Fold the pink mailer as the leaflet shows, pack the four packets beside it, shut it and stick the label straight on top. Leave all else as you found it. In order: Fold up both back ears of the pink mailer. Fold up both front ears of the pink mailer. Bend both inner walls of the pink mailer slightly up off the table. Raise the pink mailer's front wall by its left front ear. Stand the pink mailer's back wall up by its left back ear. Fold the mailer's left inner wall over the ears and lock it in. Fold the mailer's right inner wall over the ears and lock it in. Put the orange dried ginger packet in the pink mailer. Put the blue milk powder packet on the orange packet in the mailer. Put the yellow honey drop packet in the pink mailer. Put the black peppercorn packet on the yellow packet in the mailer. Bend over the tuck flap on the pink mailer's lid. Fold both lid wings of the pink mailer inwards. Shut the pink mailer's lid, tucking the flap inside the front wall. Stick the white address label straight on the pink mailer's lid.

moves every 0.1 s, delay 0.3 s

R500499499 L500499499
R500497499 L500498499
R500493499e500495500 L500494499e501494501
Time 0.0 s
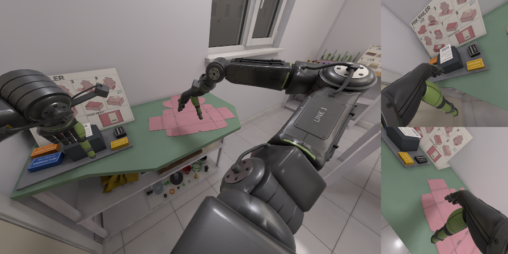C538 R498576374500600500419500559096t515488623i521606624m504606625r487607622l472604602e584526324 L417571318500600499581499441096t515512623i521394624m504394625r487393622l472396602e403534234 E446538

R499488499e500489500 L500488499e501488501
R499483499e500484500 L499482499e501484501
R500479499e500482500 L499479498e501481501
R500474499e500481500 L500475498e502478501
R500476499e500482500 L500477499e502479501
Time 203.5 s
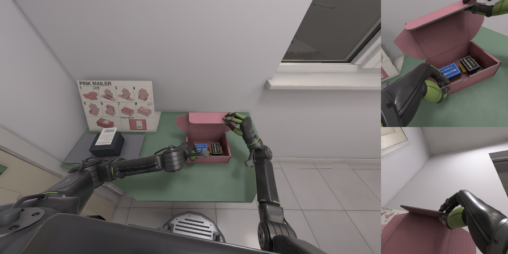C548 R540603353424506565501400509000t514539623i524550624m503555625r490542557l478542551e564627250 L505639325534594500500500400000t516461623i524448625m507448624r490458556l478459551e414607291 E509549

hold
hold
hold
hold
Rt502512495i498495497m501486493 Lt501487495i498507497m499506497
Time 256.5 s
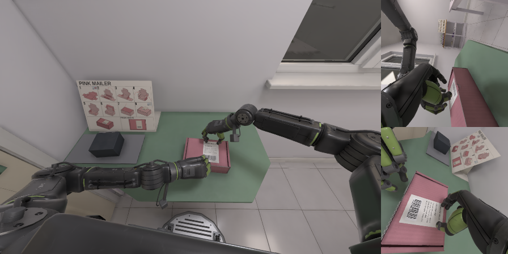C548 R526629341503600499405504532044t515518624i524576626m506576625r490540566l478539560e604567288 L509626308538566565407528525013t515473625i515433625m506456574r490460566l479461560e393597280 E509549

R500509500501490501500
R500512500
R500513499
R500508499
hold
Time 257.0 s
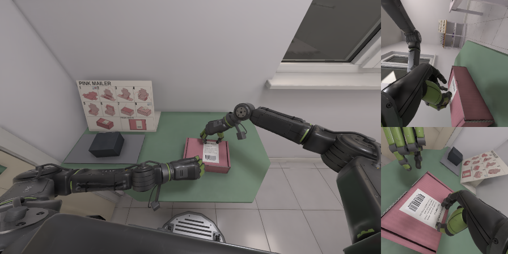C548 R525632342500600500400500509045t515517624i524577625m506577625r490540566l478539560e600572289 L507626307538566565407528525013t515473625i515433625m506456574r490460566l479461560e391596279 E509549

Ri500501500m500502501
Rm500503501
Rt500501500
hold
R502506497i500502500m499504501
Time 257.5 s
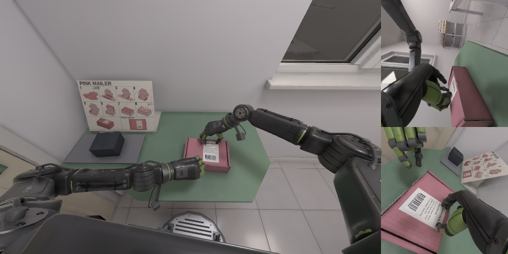C548 R525633343500600500400500509044t515516624i524576625m507575625r490540566l478539560e600572290 L507626308538566565407528525013t515473625i515433625m506456574r490460566l479461560e391596280 E509549

R501499492
R500492485t500501500e509491496
R498492477i500500501m500502501
R498497472i500499500m501499500
R499507478m501498500
R499511490
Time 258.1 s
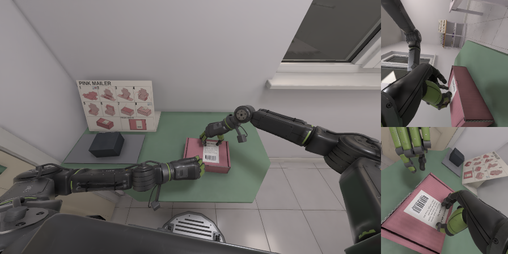C548 R525631337501600500400501510046t515517624i524578625m506579626r490540566l478539560e603570287 L507626307538566565407528525013t515473625i515433625m506456574r490460566l479461560e391596279 E509549

R499508497t500499500
R501504497
R501497492
R500490485
R498491478
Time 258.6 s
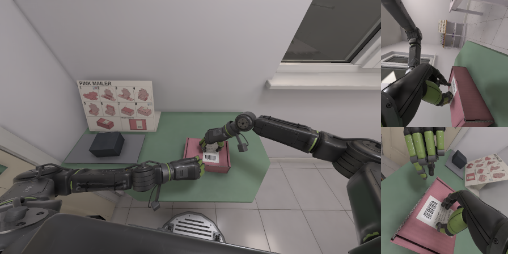C548 R524633332500600501400500510044t514517624i524577625m506576625r490540566l478539560e606571285 L507626308538566565407528525013t515473625i515433625m506456574r490460566l479461560e391596279 E509549

R498499474 L500499498
R498507481
R499510491e501502498
R500507497
hold
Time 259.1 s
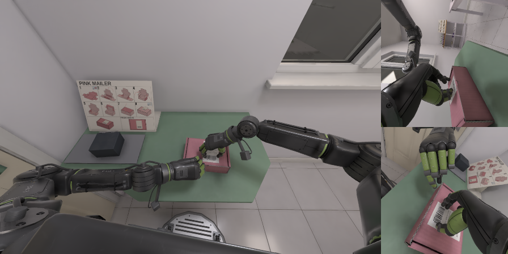C548 R524632322501600500400501510045t515517624i524577625m507577626r490540566l478539560e610570282 L507626307538566565407528525013t515473625i515433625m506456574r490460566l479461560e391596279 E509549

R501503499
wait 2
R501488499t501492500i500508500m500510501 L488490501t500512500i500488500
R504473499t501490500m500512501 L475481502t500518500i500482500
R515468498t500493500i500506500m500508500 L466480505
R529474496t500498500m500501500 L464484508
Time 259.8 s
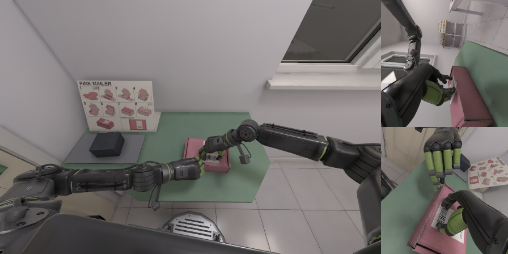C548 R523633321500600500400500510045t515516624i524577625m506577625r490540566l478539560e610570282 L506626308538566564407528525014t515473625i515433625m506456574r490460566l479461560e389594279 E509549

R540482495 L463486510
R545487495t500501500m500498500 L463486510
R542490495e519490474 L466488509
R538491495 L470490508
R538491496 L476492507
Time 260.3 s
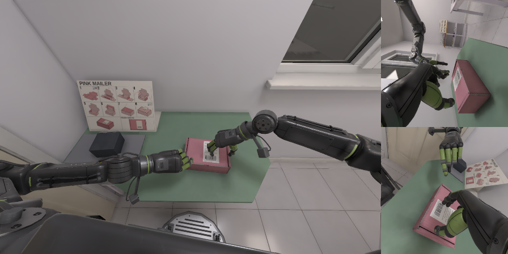C548 R538620320501600500400501510061t515509624i524584625m506585626r490540566l478539560e620564271 L487616312538566565407529525040t515491625i515416625m506456574r490460566l479461560e374570270 E509549

R542491496 L487495503
R546490495
R548490494
R540491495
R520494497
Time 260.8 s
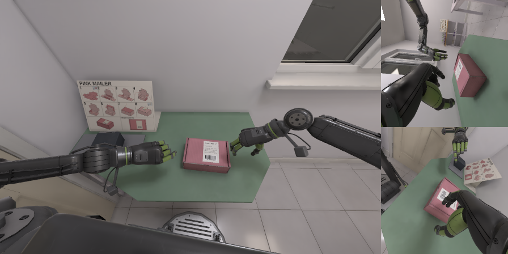C548 R560615318500600500400500510060t515509624i524584625m506585626r490540566l478539560e628560256 L475612316538566565408529525040t515491625i515416625m506456574r490460566l479461560e370558264 E509549

R505497499
hold
hold
hold
hold
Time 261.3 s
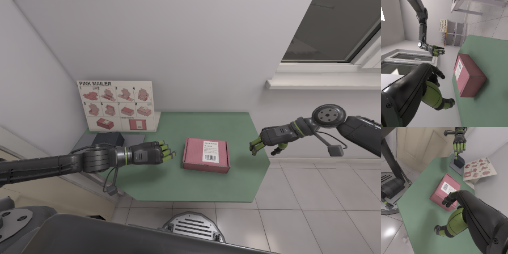C548 R573613316500600500400500510060t515509624i524584625m506585626r490540566l478539560e630559251 L474612316538566565407528525040t515491625i515416625m506456574r490460566l479461560e370559264 E509549

L501498499
hold
hold
hold
hold
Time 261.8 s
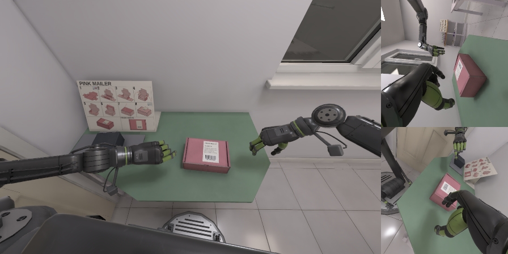C548 R573613316501600500400501510060t515509624i524584625m506585626r490540566l478539560e630559251 L475612316538566565407528525040t515491625i515416625m506456574r490460566l479461560e370559264 E509549

hold
hold
hold
hold
hold
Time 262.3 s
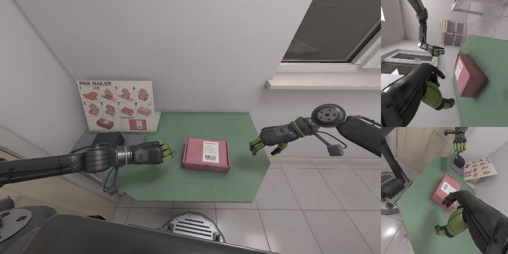C548 R573613316501600500400501510060t515509624i524584625m506585626r490540566l478539560e630559251 L475612316538566565407528525040t515491625i515416625m506456574r490460566l479461560e370559264 E509549

hold
hold
hold
hold
hold
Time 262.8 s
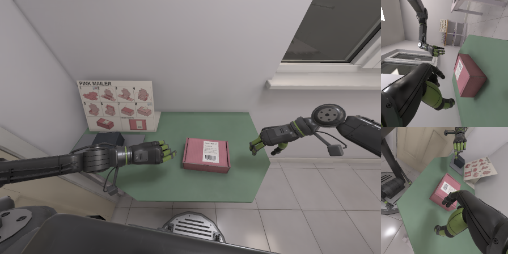C548 R573613316501600500400501510060t515509624i524584625m506585626r490540566l478539560e630559251 L475612316538566565407528525040t515491625i515416625m506456574r490460566l479461560e370559264 E509549

done
